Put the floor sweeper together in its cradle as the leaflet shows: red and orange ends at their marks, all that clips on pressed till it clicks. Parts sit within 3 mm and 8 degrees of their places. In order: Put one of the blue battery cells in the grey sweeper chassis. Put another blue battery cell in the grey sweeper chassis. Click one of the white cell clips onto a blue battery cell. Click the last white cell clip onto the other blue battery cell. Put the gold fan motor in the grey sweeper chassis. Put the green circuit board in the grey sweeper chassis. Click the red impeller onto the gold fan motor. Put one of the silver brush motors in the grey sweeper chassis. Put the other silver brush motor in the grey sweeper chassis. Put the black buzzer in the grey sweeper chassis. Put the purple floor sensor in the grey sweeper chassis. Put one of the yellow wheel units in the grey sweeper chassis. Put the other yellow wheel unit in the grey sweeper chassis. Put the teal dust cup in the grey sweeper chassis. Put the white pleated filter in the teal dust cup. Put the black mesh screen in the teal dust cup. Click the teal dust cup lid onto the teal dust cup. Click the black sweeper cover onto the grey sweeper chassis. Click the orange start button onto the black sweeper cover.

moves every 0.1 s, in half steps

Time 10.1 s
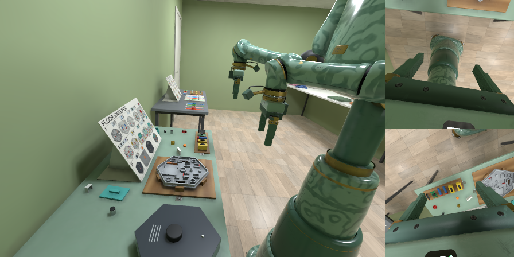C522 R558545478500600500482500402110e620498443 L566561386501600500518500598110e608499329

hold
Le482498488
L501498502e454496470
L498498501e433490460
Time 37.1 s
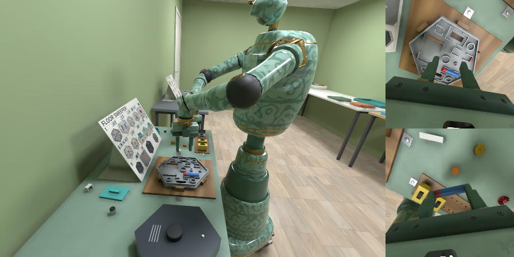C522 R504608488499600501426499567064e522530553 L497600424501600500597499524047e536520369

hold
hold
B501500503
B502499511
B503498523
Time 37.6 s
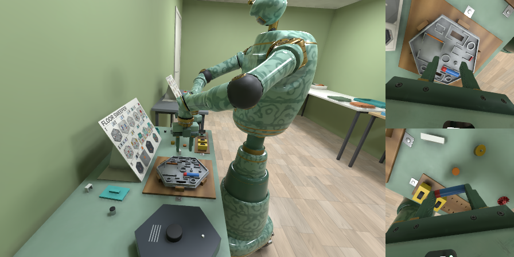C522 R504608487499600501425499566064e521530552 L497600423501600500597499525047e537520368

B505498535
B508498546
B509497556
B510497564
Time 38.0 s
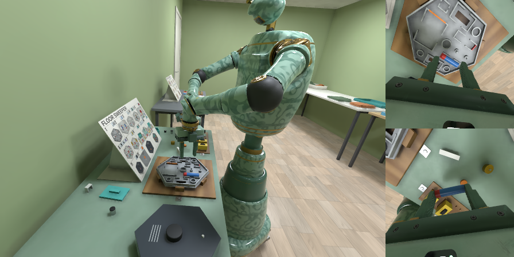C522 R501608475499600501417499556064e509530543 L503600411501600500592499538047e550520362

B511497570
B512497574
B512496577
B512496578
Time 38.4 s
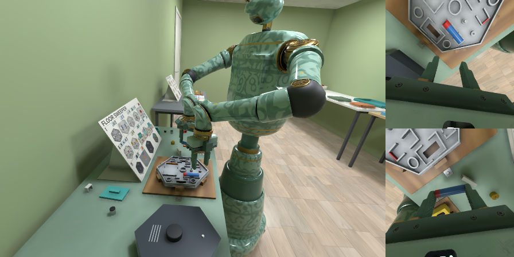C522 R500608455499600500407499536064e493530523 L516600393501600501582499557047e572520356

B512497576
B512497571
B511497565
B509497557
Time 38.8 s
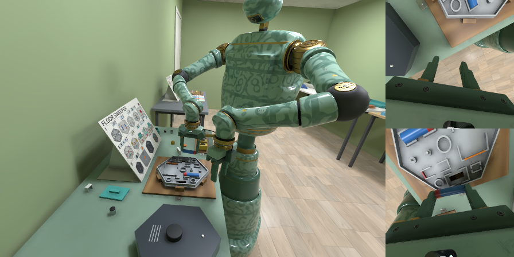C522 R503608438499600500402499518064e482530501 L530600380501600501569499572047e595520355

B507497548
B506498538
B504499525
B502499513
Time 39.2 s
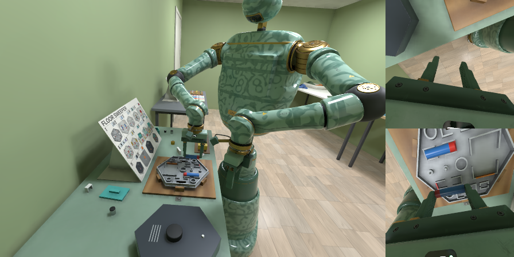C522 R507608427499600500400499504064e478530488 L542600373500600501559499581047e608520356

hold
hold
hold
hold
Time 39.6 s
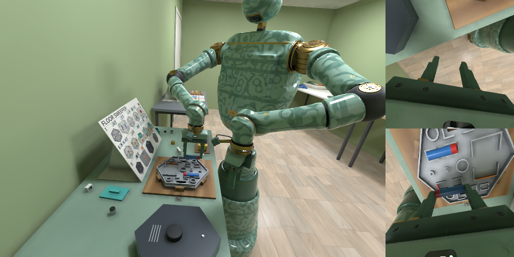C522 R507608426499600500400499503064e478530487 L543600372501600501558499581047e608520356

R500522500502500499500
R499542503502500496500
R499540503
R498528501
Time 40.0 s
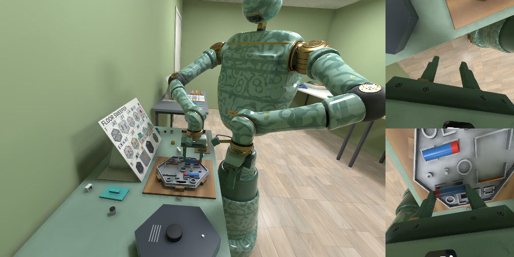C522 R507615426501600501400501503064e480533487 L543600372501600501558499581047e608520356

R498514501
R502504503
R501500504
R499500503
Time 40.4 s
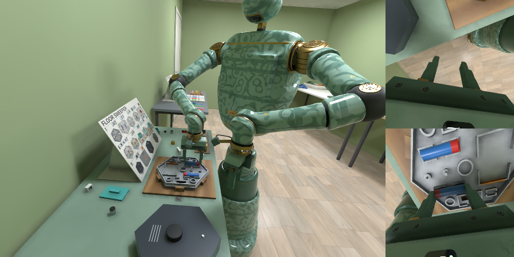C522 R507617426501600501400501503064e481535488 L543600372501600501558499581047e608520356

R500506500
R502512499
R502510499
hold
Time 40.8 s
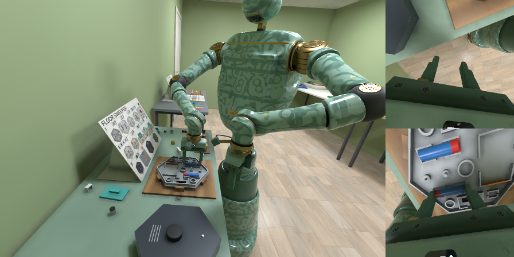C522 R507619426501600501400501503064e482536487 L543600372501600501558499581047e608520356

hold
hold
hold
R500500500
R499500498
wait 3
